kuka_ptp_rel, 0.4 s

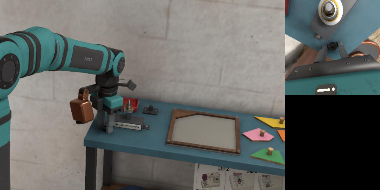R joints 35 -2 115 0 66 -155, 514 -315 12, 0 0 -100, -87 -50 0, 35. Camera -778 -137 787, 87 -20 -45, -18 -98 7

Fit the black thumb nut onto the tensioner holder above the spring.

PTP_REL {A1 0.07, A2 -0.18, A3 -0.38, A4 0.00, A5 0.56, A6 -0.07}
GRIP(0.4)
